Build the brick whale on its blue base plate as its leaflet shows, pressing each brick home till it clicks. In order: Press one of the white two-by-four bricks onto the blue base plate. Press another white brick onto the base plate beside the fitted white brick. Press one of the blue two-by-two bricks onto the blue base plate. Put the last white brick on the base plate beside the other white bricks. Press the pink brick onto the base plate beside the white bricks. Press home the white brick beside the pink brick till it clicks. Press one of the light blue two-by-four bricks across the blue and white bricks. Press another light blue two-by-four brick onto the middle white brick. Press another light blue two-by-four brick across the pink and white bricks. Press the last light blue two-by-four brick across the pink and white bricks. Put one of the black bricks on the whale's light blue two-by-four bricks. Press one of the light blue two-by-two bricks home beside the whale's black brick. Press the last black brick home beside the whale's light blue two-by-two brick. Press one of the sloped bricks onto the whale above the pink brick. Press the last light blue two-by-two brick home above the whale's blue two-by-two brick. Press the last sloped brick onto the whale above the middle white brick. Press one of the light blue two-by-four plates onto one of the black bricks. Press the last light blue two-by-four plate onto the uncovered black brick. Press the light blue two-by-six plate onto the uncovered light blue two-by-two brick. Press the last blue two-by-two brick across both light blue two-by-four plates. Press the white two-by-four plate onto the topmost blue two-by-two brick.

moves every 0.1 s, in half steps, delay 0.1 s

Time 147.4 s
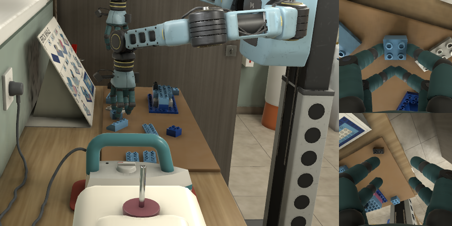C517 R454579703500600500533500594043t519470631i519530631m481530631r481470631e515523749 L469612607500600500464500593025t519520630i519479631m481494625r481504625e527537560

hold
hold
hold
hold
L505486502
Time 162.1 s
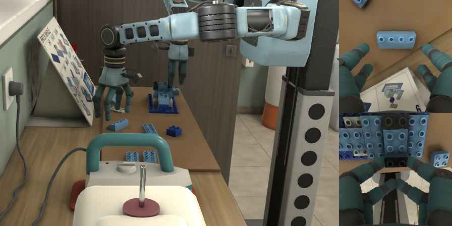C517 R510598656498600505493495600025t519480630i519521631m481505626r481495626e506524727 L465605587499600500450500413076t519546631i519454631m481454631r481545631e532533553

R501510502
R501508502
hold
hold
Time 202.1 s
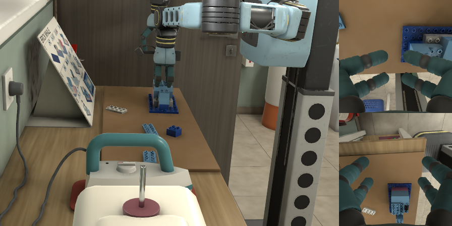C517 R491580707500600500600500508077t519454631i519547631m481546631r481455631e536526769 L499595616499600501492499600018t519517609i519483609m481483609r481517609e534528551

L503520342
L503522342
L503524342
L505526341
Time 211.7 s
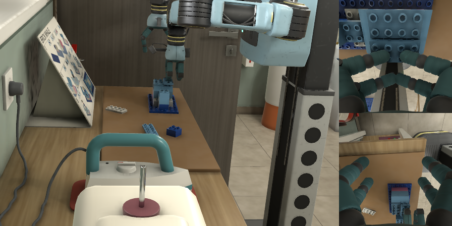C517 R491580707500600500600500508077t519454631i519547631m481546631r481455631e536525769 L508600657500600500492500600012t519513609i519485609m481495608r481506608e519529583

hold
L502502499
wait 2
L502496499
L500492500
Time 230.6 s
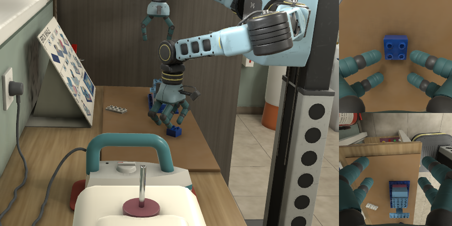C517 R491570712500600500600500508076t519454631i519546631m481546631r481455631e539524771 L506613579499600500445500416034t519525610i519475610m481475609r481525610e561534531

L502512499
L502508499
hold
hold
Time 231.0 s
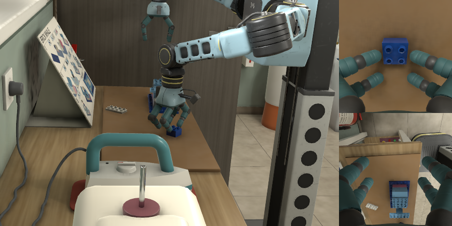C517 R491570712500600500600500508076t519454631i519546631m481546631r481455631e539524771 L506615579500600500445500416034t519525610i519475610m481475609r481525610e560534531

hold
Lt500495500i500505500m500506500r500495500
Lt500496500i500502500m500502500r500498500
Lt500498498i500504498m500504498r500496498
Lt500494500i500506500m500505500r500494500
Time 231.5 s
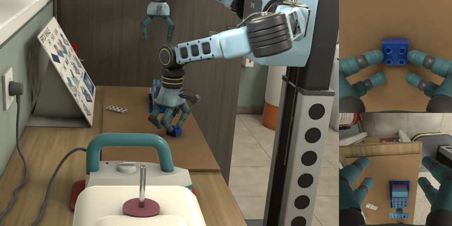C517 R491570712500600500600500508076t519454631i519546631m481546631r481455631e539524771 L506615579499600500445500416028t519522610i519477610m481478609r481522610e560535531

Lt500495500
Li500505500
Lt500501499i500499499m500505500r500495500
Lt500498498i500503497m500502498r500498498
L501496502t500496497i500505496m500503497r500497497
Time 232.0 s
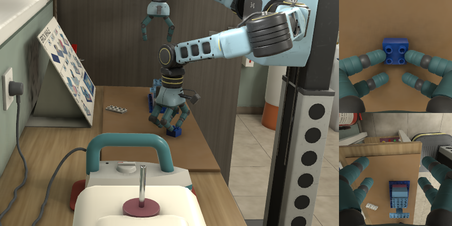C517 R491570712500600500600500508076t519454631i519546631m481546631r481455631e539524771 L506615579500600500445500416023t519519609i519480610m481484609r481516609e560534531

L501474511500504500500t500496499i500505498m500501498e494486501
Re499494498 L500450524500512500500t500497499i500505499m500502499e489478505
L497430559500524500500t500497499i500506498r500498499
L494422596500534500500t500496498i500507497m500503499r500498499
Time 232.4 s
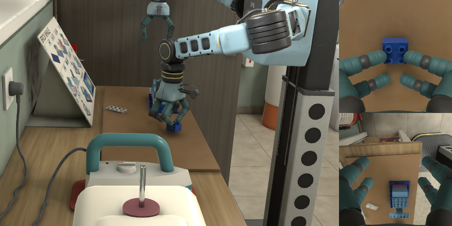C517 R491570712500600500600500508076t519454631i519546631m481546631r481455631e539524771 L506610581499600500442500418020t519518609i519482609m481486607r481514607e560533531

L491424626500542500500t500495498i500508496r500497499
L489430640499544498500m500503499
L489438646500546500500e397464582
L489444649500546500500
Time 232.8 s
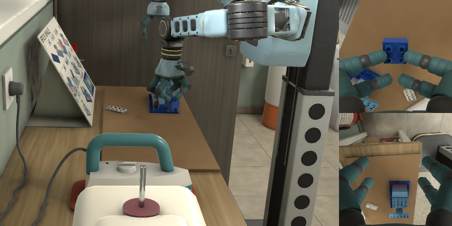C517 R491570712500600500600500508076t519454631i519546631m481546631r481455631e539524771 L504598601500600500425500434020t519518609i519482609m481489606r481511606e548528538

L489450651502546499500
L490454653502546499500
L489462655502546499500
L488470658503546501500
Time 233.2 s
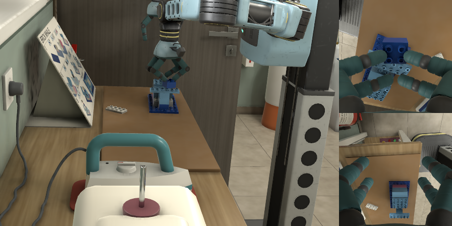C517 R491570712500600500600500508076t519454631i519546631m481546631r481455631e539524771 L502590626500600499410500456020t519517609i519482609m481489606r481511606e532523554

L488484658503546501500
L490500653503546501500
L492526623503540501500
L495544588504532503500
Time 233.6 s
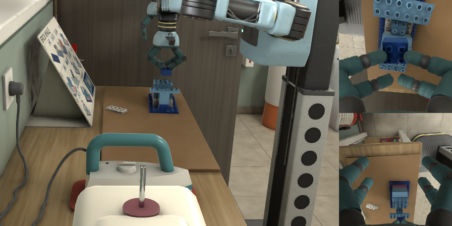C517 R491570712500600500600500508076t519454631i519546631m481546631r481455631e539524771 L500588652501600499402500481020t519517609i519482609m481489606r481511606e521523577

L498540547504520503500
hold
hold
hold
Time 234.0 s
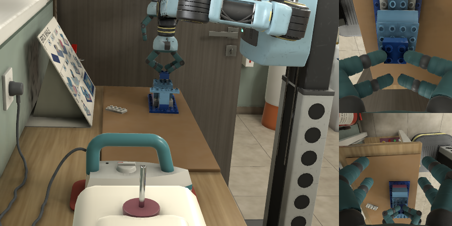C517 R491570712500600500600500508076t519454631i519546631m481546631r481455631e539524771 L500593661500600500400500492020t519517609i519482609m481490606r481511606e519526587

hold
hold
hold
L501500497
Li500509495
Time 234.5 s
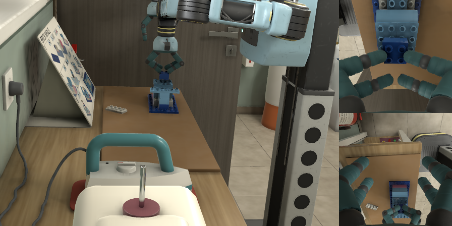C517 R491570712500600500600500508076t519454631i519546631m481546631r481455631e539524771 L499593661500600500400500492020t519517609i519482609m481490606r481511606e519527587

hold
hold
L500498496498500496500
L500500496499500494500
L498502496
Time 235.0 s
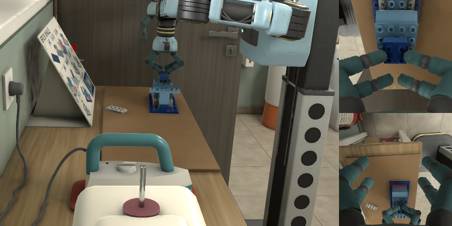C517 R491570712500600500600500508076t519454631i519546631m481546631r481455631e539524771 L499593660501600500400501492020t519518609i519482609m481490606r481511606e519527587

L501506497
L501510497
L504510498
L502510499
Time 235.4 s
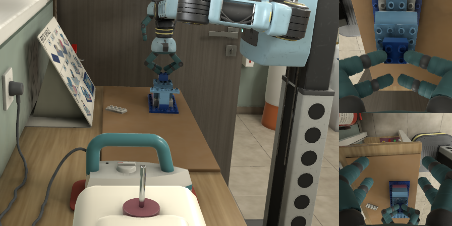C517 R491570712500600500600500508076t519454631i519546631m481546631r481455631e539524771 L499595660503600500400503492020t519518609i519482609m481490606r481511606e519528588

L502508499
hold
hold
hold
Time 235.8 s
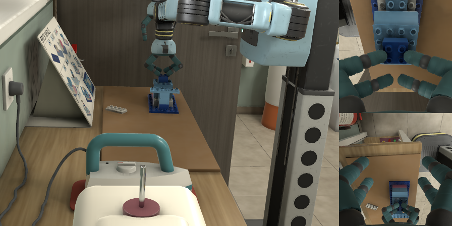C517 R491570712500600500600500508076t519454631i519546631m481546631r481455631e539524771 L499596660503600500400503492020t519518609i519482609m481490606r481511606e519528588

L503508496
L503516496
L501522497
L501524497
L501522497
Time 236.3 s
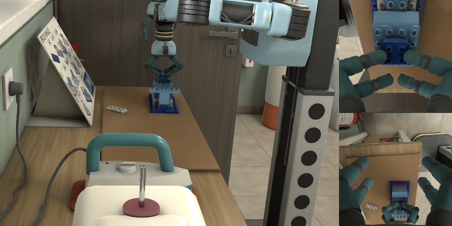C517 R491570712500600500600500508076t519454631i519546631m481546631r481455631e539524771 L499597660502600500400502492020t519517609i519481609m481490606r481511606e519529588

L503518496
L503508496
L503498496
L503496496
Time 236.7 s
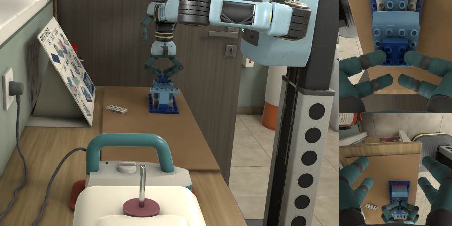C517 R491570712500600500600500508076t519454631i519546631m481546631r481455631e539524771 L499597660502600499400502492020t519517607i519481608m481490606r481511606e519529589

L503496496
hold
hold
hold
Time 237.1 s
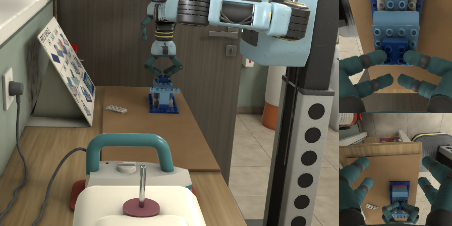C517 R491570712500600500600500508076t519454631i519546631m481546631r481455631e539524771 L499597660503600499400502492020t519517609i519481610m481490606r481511606e519529588

hold
Lt500497499i500504498
Lt500500499i500500499
Lt500502500i500498500m500498500r500502500
Lt500505500i500495500m500495500r500505500
Lt500508501i500493501m500488502r500511502
Lt500506501i500495500m500488503r500511503
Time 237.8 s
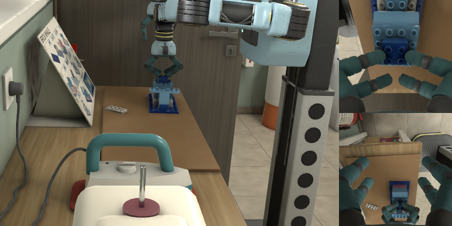C517 R491570712500600500600500508076t519454631i519546631m481546631r481455631e539524771 L499597660503600500400503492025t519520609i519479610m481487606r481513606e519529588

Lr500509503
Lm500494502r500506502
hold
hold
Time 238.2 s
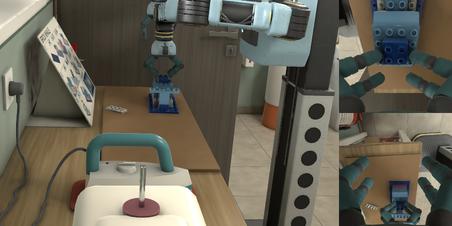C517 R491570712500600500600500508076t519454631i519546631m481546631r481455631e539524771 L499597660503600500400503492034t519525610i519475610m481476609r481524609e519529588

L500486496501496502500
L496462491500486504500
L476448472501470506500
L448450441500452504500
L421472413499440503500
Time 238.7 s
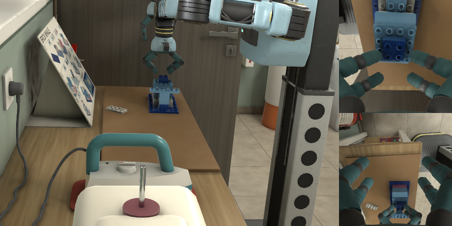C517 R491570712500600500600500508076t519454631i519546631m481546631r481455631e539524771 L498593659501600500401501485034t519525610i519475610m481475609r481525609e519526586

L407500396500432500500
L402528391500430500500
L403548393500428500500
L408564398498428501500
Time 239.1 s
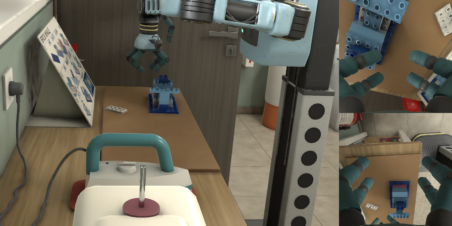C517 R491570712500600500600500508076t519454631i519546631m481546631r481455631e539524771 L483591644500600500413500451034t519525610i519475610m481475609r481525609e521526578

L412576402498430501500
L425582416499436503500
L443580436499444503500
L465564459499460503500
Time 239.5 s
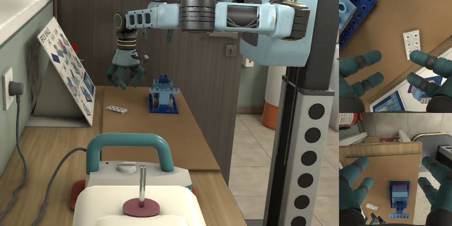C517 R491570712500600500600500508076t519454631i519546631m481546631r481455631e539524771 L469600630501600500435501424034t519525610i519475610m481475609r481525609e521532575

L483538479
hold
hold
hold
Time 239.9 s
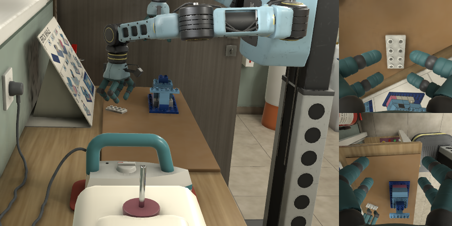C517 R491570712500600500600500508076t519454631i519546631m481546631r481455631e539524771 L463610623500600500454500411034t519525610i519475610m481475609r481525609e521537576

hold
L505510497500498500500
L505520497
L507530497
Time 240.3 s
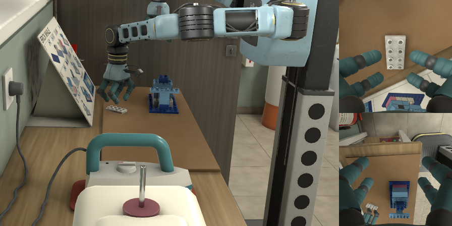C517 R491570712500600500600500508076t519454631i519546631m481546631r481455631e539524771 L463611623500600500454500411034t519525610i519475610m481475609r481525609e521537576

L505534497
L504532498
L504524498
L502514499
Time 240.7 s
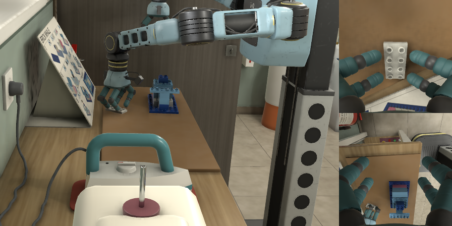C517 R491570712500600500600500508076t519454631i519546631m481546631r481455631e539524771 L464617623500600500454500411034t519525610i519475610m481475609r481525609e521540576

L502506499501500502500
hold
hold
hold
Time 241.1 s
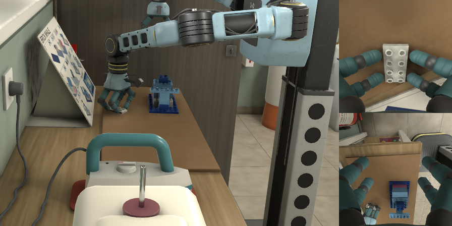C517 R491570712500600500600500508076t519454631i519546631m481546631r481455631e539524771 L464618623500600500454500411034t519525610i519475610m481475609r481525609e521541577

Lt500489499i500511499m500511500r500489500
Lt500498499i500503499m500503499r500497499
Lt500497500i500503500m500504500r500496500
Lt500499499i500501499m500501499
Lt500496498i500504498m500504498r500496498
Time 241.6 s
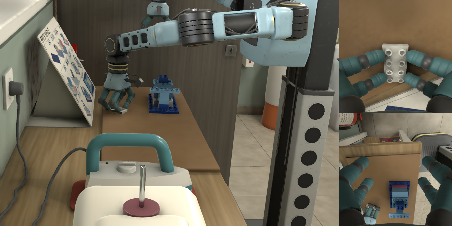C517 R491570712500600500600500508076t519454631i519546631m481546631r481455631e539524771 L464618623500600500454500411023t519519609i519480609m481480609r481519609e521541577

Lt500496498i500505498m500505498r500495498
L507484501500504500500e498486501
L513458509500512500500
L532426525500526500500t500497499i500504498m500504498r500496498
L553400546500546500500i500505498r500495498
L574386563500560500500i500505497m500506497r500495497
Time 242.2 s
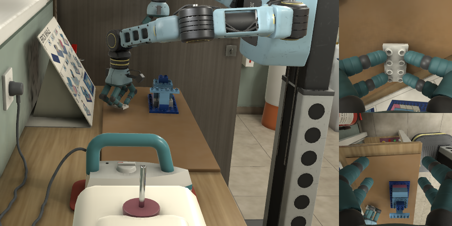C517 R490570712500600500600500508076t519454631i519546631m481546631r481455631e539524771 L465613624500600500449500414020t519518608i519482608m481482608r481518608e521537575

L586382574500568500500t500496498i500506497
L594386582499572498500
L599394588499574498500r500494497
L603416593499574498500
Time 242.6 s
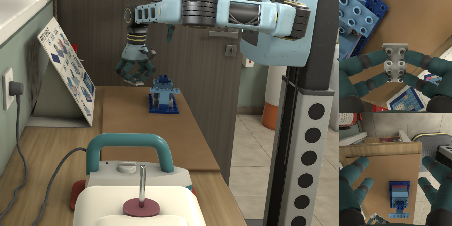C517 R491570712500600500600500508076t519454631i519546631m481546631r481455631e539524771 L478594636499600500423499437020t519518608i519482608m481482608r481518608e522527573

L610450596499572498500
L598494586499568498500
L570540560501560497500
L540556534501544497500
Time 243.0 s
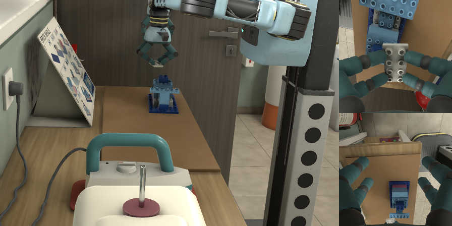C517 R491570712500600500600500508076t519454631i519546631m481546631r481455631e539524771 L494584651498600500404498473020t519518608i519482609m481482609r481518608e521521579

L517544512
hold
R504498498 L504506498500504500500
hold
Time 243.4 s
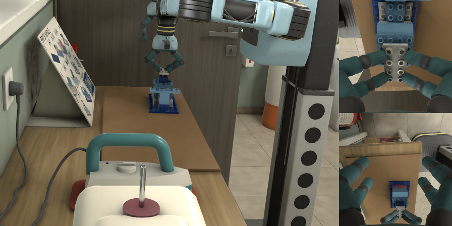C517 R490570712500600500600500508076t519454631i519546631m481546631r481455631e539524771 L499592655500600500400500492020t519518608i519482609m481482609r481518608e520525582

hold
L504504498
L503510496
L503512496
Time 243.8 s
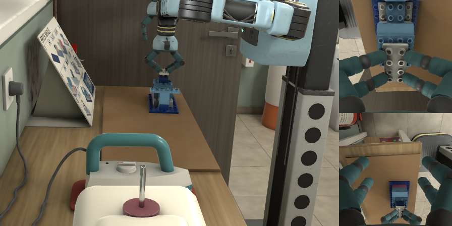C517 R491570712500600500600500508076t519454631i519546631m481546631r481455631e539524771 L499592656500600500400500493020t519518608i519482609m481482609r481518608e520525583

L501510497
L502508499
L502508499
hold
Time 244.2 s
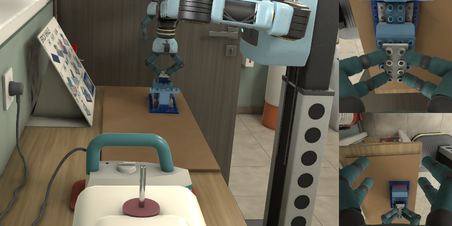C517 R491570712500600500600500508076t519454631i519546631m481546631r481455631e539524771 L499594655500600500400500493020t519518608i519482609m481482609r481518608e520526583

hold
hold
L504508498
L504516498
L504522498
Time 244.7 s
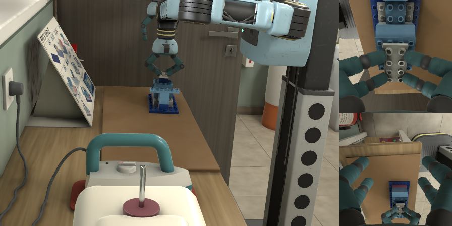C517 R491570712500600500600500508076t519454631i519546631m481546631r481455631e539524771 L499595655500600500400500493020t519518608i519482609m481482609r481518608e520527583

L502526499
hold
hold
L501508497
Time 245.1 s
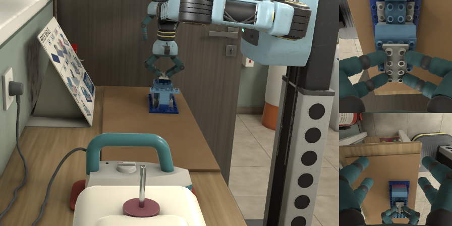C517 R491570712500600500600500508076t519454631i519546631m481546631r481455631e539524771 L499596655499600500400499492020t519518608i519482608m481482608r481518608e520527583

L503498496
hold
L504498498
L504498498
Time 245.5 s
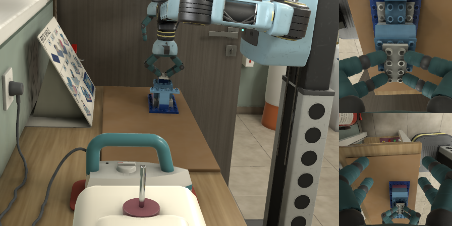C517 R490571712500600500600500508076t519454631i519546631m481546631r481455631e539524771 L499596655500600500400500493020t519518608i519481608m481482608r481518608e520527583

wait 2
Lt500497499i500505498m500504498r500496498
Lt500499499i500502499m500501499r500499499
Lt500501500i500499500m500499500r500501500
Lt500503500i500496500m500496500r500503500
Lt500505500i500494500m500494500r500505500
Lt500507502i500493502m500493502r500507502
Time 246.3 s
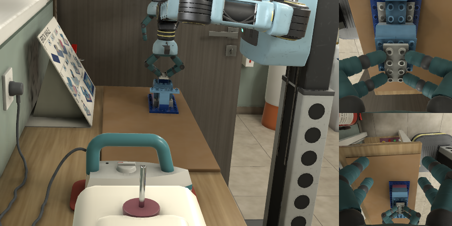C517 R491570712500600500600500508076t519454631i519546631m481546631r481455631e539524771 L499595655500600500400500493023t519520608i519480609m481480608r481519608e520527583

Lr500506502
hold
Li500498501m500498501
hold
L501494497
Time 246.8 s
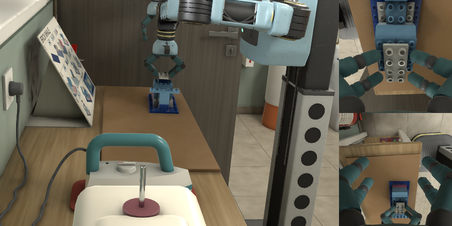C517 R491570712500600500600500508076t519454631i519546631m481546631r481455631e539524771 L499595655500600500400500493035t519526610i519474610m481474610r481526610e520527583

L503470492
L504444480
L510428442
L517428399
